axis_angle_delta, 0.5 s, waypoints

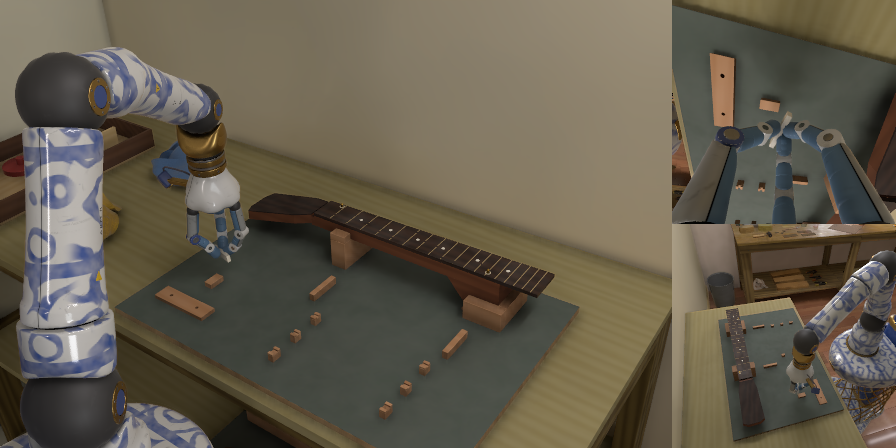R 469 183 76, 3 -1 -100, 95 -30 3, 3, tips 0 -13 146, 6 4 145, -8 5 145. Base. Camera -242 -632 777, 66 53 -53, 60 -80 -5

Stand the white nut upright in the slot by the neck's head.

position: 5.0 -2.0 2.3; rotation: -0.09 -0.10 0.99 33.0; gripper: 0.0; thumb: 0.0 1.1 -0.5; index: -0.7 -1.1 -0.6; middle: 0.5 -0.6 -0.4
base: 0.0 0.0 0.0
